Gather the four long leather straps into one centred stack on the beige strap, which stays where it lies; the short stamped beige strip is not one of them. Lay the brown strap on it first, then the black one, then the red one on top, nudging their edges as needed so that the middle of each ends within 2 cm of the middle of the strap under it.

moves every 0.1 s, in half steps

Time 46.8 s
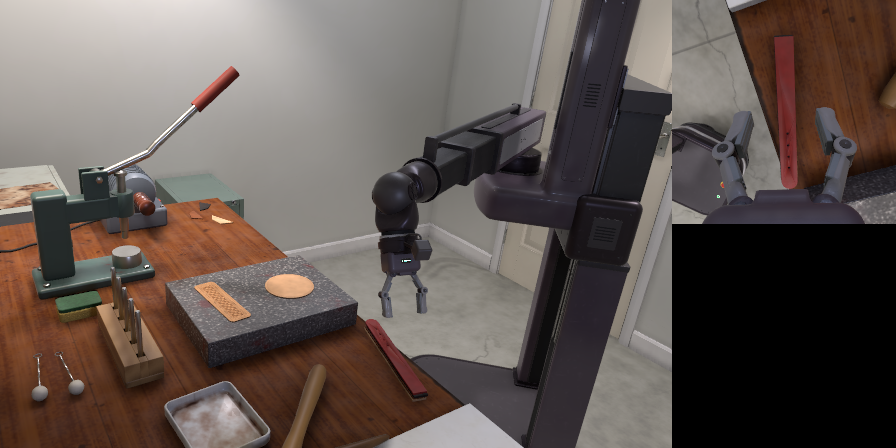C522 R537618453514590458406500467050e543575493

hold
hold
hold
hold
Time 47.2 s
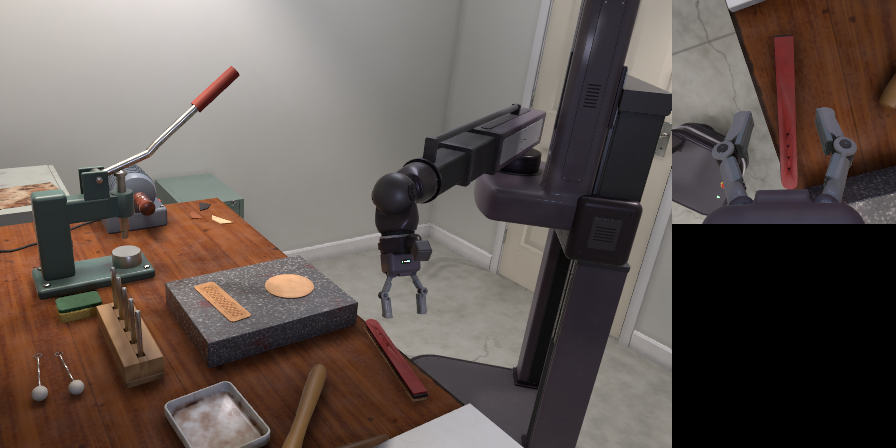C522 R537619452514590458406500467050e543575493

hold
hold
hold
hold
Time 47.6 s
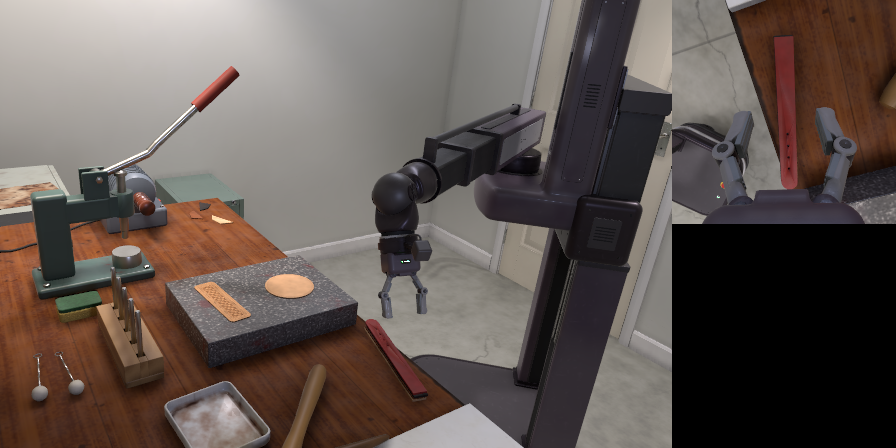C522 R537619453514590458406500467050e543575493

done
